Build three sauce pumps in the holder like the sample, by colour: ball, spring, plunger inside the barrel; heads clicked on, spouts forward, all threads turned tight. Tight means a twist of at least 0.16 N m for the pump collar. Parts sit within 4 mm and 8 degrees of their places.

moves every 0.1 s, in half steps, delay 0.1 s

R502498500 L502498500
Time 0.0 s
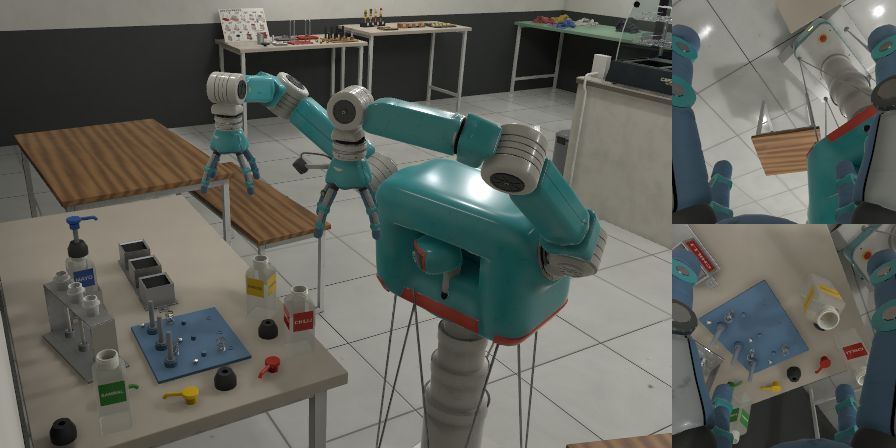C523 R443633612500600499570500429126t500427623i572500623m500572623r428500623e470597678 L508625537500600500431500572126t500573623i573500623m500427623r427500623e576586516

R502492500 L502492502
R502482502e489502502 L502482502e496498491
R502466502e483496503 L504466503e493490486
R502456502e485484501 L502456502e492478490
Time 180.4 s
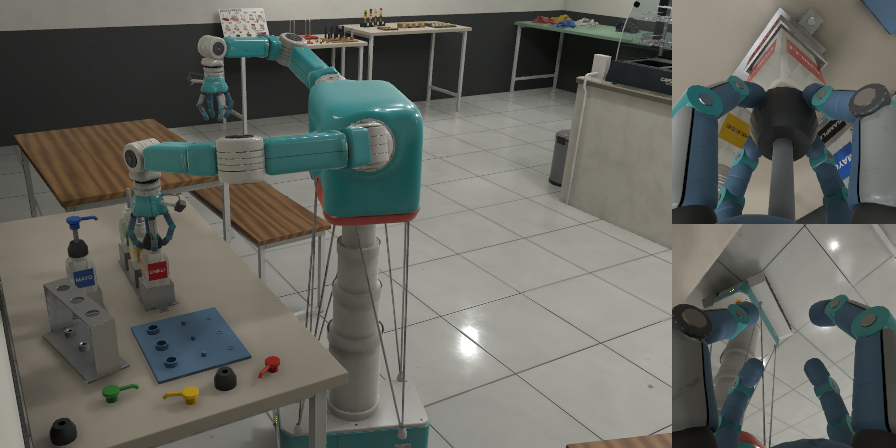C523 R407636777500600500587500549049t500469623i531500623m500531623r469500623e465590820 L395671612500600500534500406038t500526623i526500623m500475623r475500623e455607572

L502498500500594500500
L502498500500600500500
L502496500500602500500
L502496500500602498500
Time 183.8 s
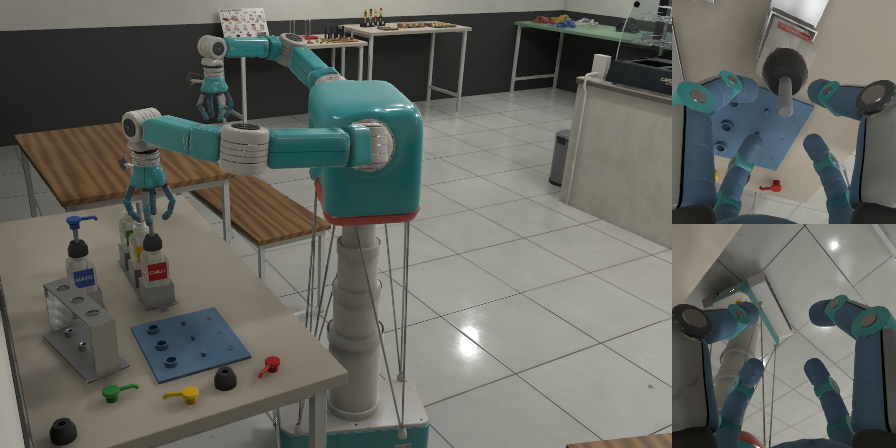C523 R407636777500600500587500549049t500469623i531500623m500531623r469500623e465590820 L397651610500600499489501599049t500531622i532500623m500468623r469500623e458600570

L540494441500476500500
L546524432500474500500t500501500i501500500m500499500r499500500e556500446
L551544427500472500500
L552550423500470500500
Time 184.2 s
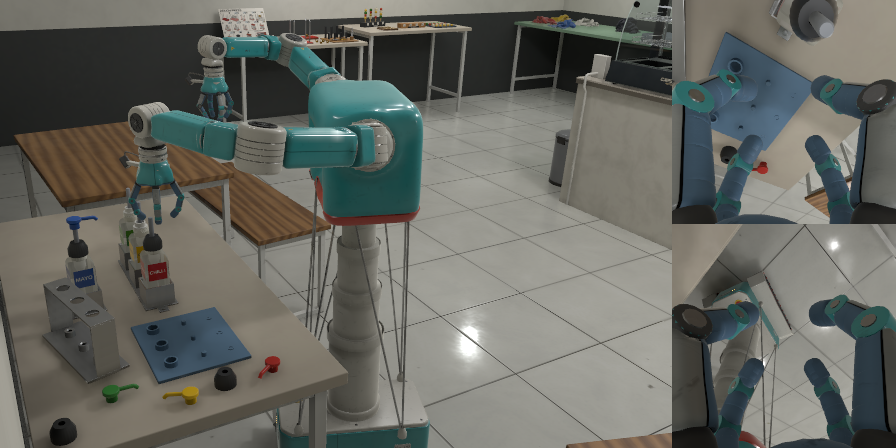C523 R407636777500600500587500549049t500469623i531500623m500531623r469500623e465590820 L405649597500600500472500596052t500533623i533500623m500467623r467500623e467597559

L552550423500470500500
L552550423500470500500t500501500i501500500m500499500r499500500
L552548423500470500500
L552548423500470500500
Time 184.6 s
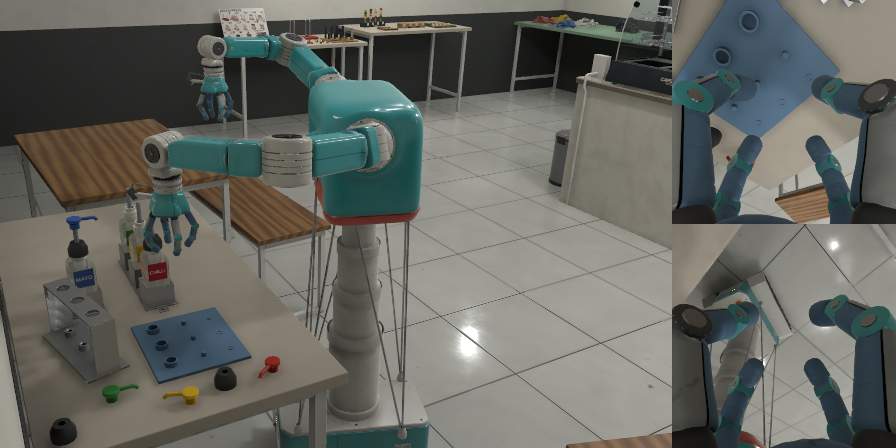C523 R407636777500600500587500549049t500469623i531500623m500531623r469500623e465590820 L415660580500600500451500587053t500534623i533500623m500467623r467500623e481600549

L552550423500470500500
L552550425500470500500i501500500m500499500r499500500
L552548425500470500500
L552548423500470500500t500501500r499500500
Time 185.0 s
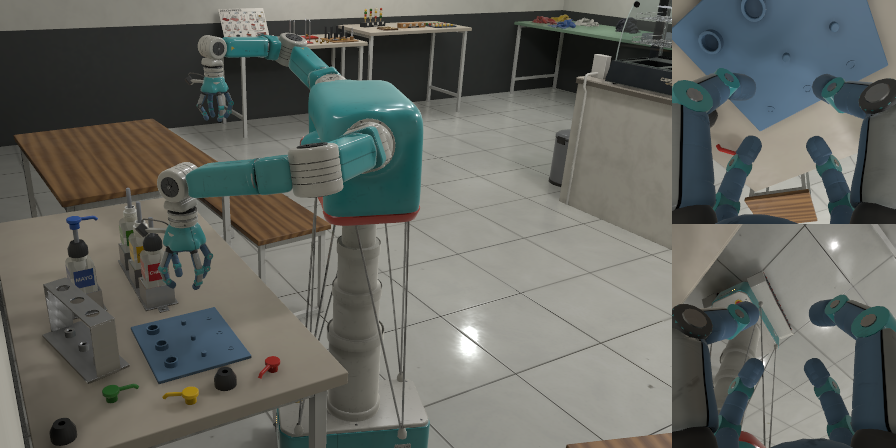C523 R407636777500600500587500549049t500469623i531500623m500531623r469500623e465590820 L426671563500600500433500574055t500534623i534500623m500466623r466500623e494602543

L552550423500470500500
L552550423500470500500
L552550423500470500500
L552548425500470500500i501500500m500499500r499500500
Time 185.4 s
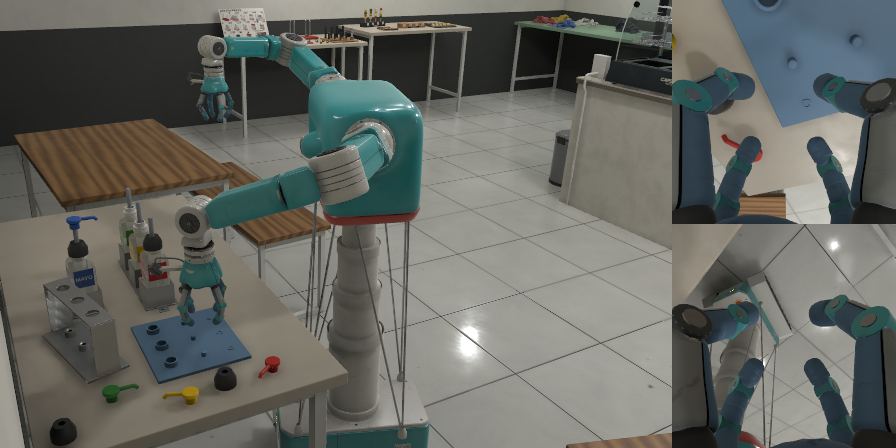C523 R407636777500600500587500549049t500469623i531500623m500531623r469500623e465590820 L437683547500600501418500557056t500535623i535500623m500465623r465500623e505603540

L548544432500472500500
L540536441498478500500
L526528462498486500500
L514522480500492500500e500504500
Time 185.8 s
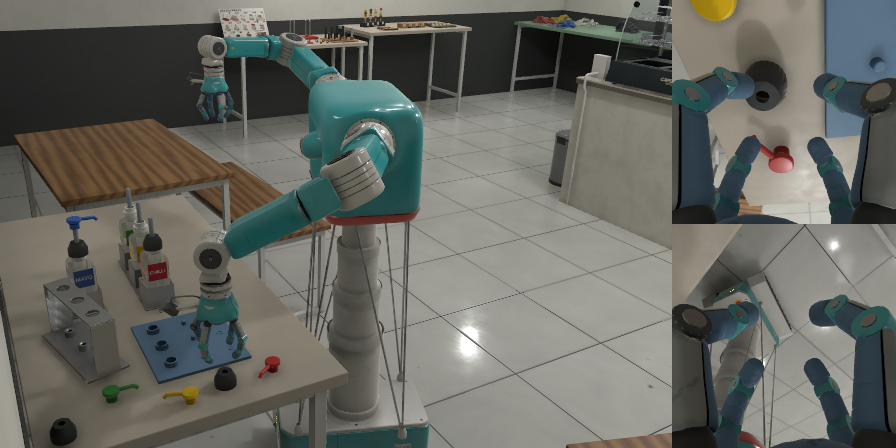C523 R407636777500600500587500549049t500469623i531500623m500531623r469500623e465590820 L447693531500600500408500539057t500535623i535500623m500465623r465500623e510604539

L505512493e494500501
hold
hold
hold
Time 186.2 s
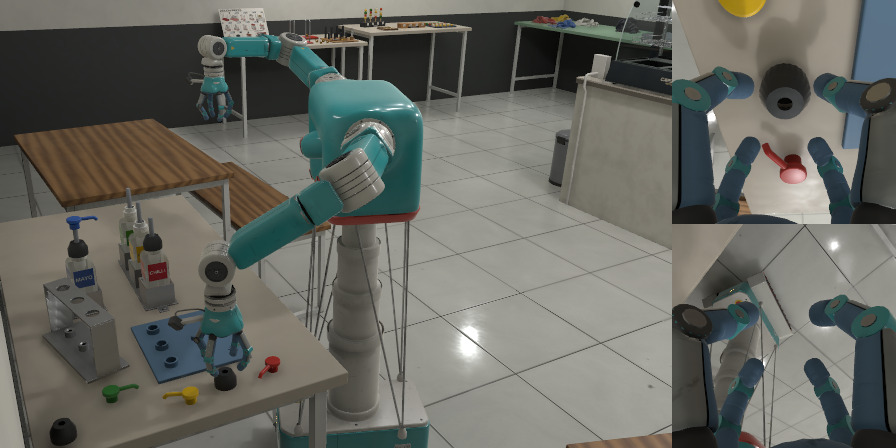C523 R407636777500600500587500549049t500469623i531500623m500531623r469500623e465590820 L448696529500600501406500535057t500535623i535500623m500465623r465500623e510605539

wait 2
L502508502
L502520502
L502532502498500500500
L502538500t500496500i496500500m500505500r504500500
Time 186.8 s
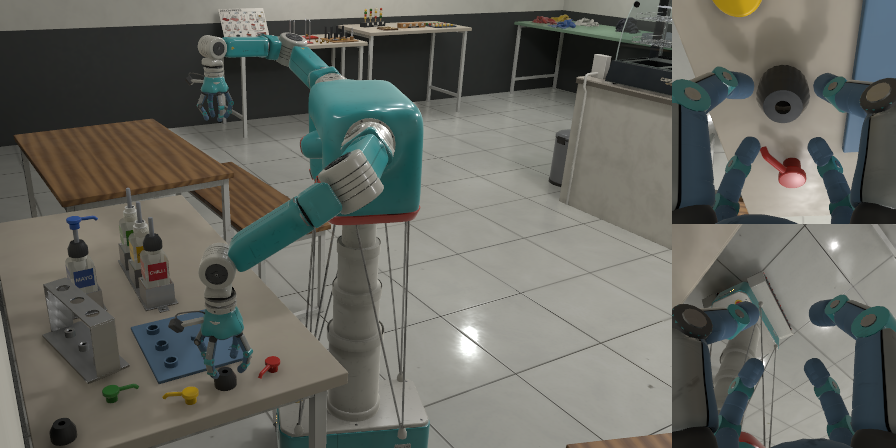C523 R407636777500600500587500549049t500469623i531500623m500531623r469500623e465590820 L448699529500600501406500535057t500535623i535500623m500465623r465500623e509606539

L502534500t500495500
L502526500t500495500i496500500m500506500r504500500
L502514500t500495500i496500500m500506500r504500500
Lt500495500i496500500m500506500r504500500
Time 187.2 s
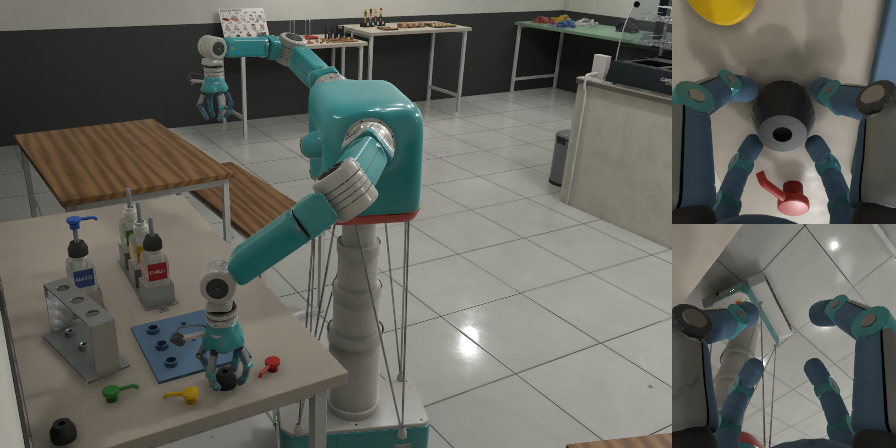C523 R407636777500600500587500549049t500469623i531500623m500531623r469500623e465590820 L448706529500600500406500535048t500531623i532500623m500469623r468500623e507610539

Lt500495500i496500500m500506500r504500500
Lt500495500i496500500m500506500r504500500
Lt500500499i496500500m500501499r504500500
Lt500501499i501500500r504500500
L500496500i501500500r504500500
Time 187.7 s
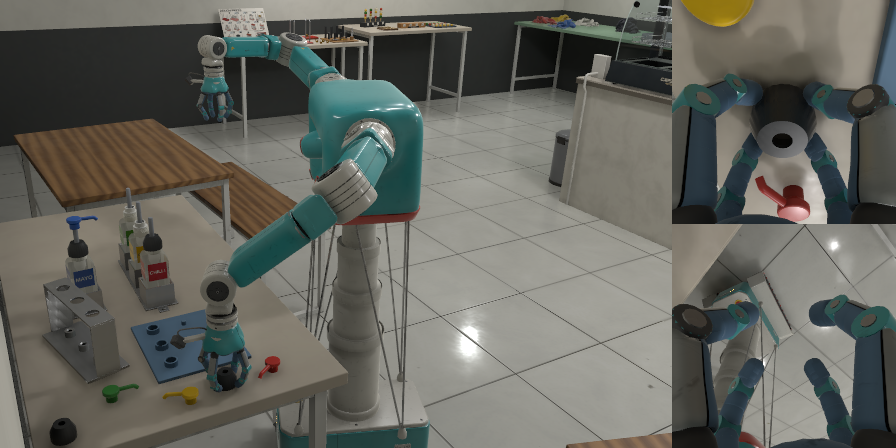C523 R407636777500600500587500549049t500469623i531500623m500531623r469500623e465590820 L448707529500600500406500535041t500527624i528500623m500473624r473500623e506610539

L500486500t500493498i493500498m500510497r505500498
L500472502500498502500t500487497i484500495m500518494r513500495
L496460509500494502500t500484494i478500491m500523490r519500491
L488454522500486500500
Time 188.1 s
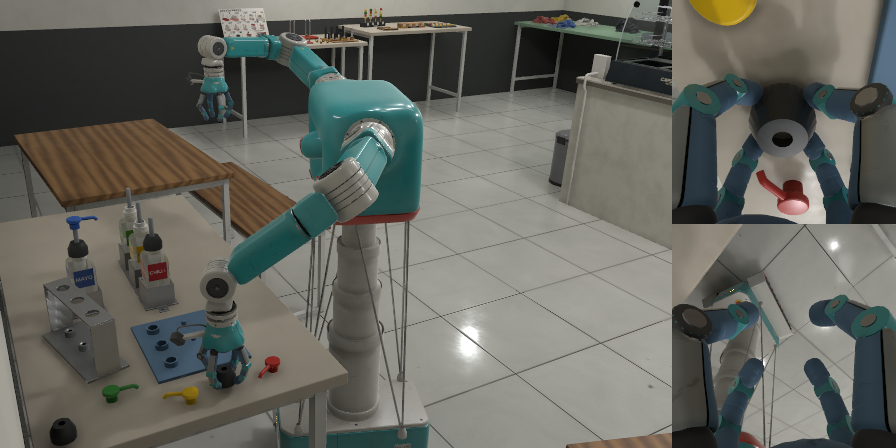C523 R407636777500600500587500549049t500469623i531500623m500531623r469500623e465590820 L448704529500600500406500535039t500526623i528500623m500474623r475500623e507609539

L473450542500472500500t500487495i483500493m500519492r515500493
L461448562500460500500t500490496i486500495m500516494r512500495
L455446573500452500500
L452444576500448500500r512500496
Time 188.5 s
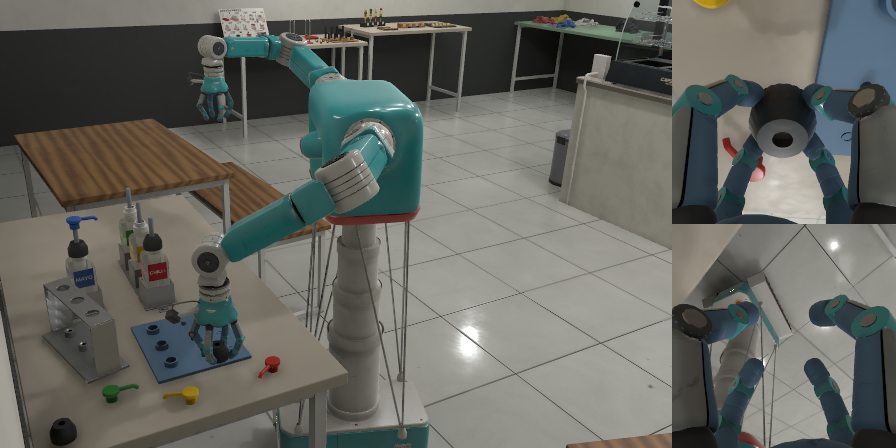C523 R407636777500600500587500549049t500469623i531500623m500531623r469500623e465590820 L443694538500600500401500516038t500526623i527500623m500474623r476500622e507605539

L450442580502446500500
L450442580502446500500
L450442580500448500500e452486515
L450442580500448502500
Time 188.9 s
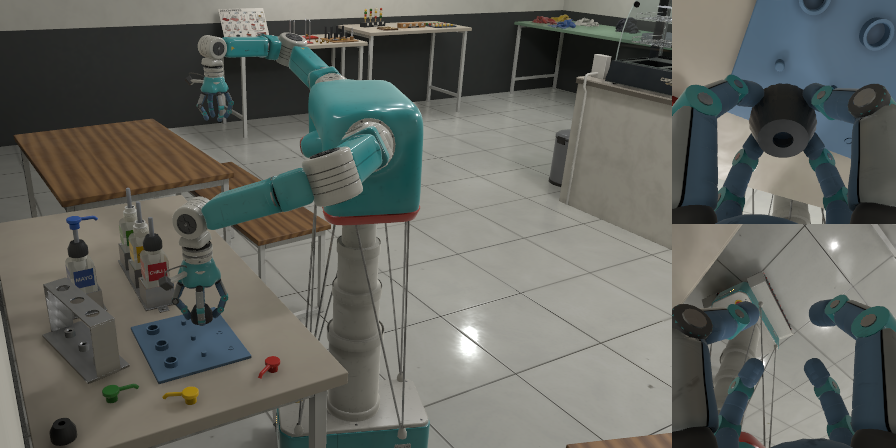C523 R407636777500600500587500549049t500469623i531500623m500531623r469500623e465590820 L432682555500600500403500477038t500526623i527500623m500474623r475500622e500604541

L450442580500446502500
L452442580500446500500
L450442578500446500500
L450442578502446500500t500489496m499516494
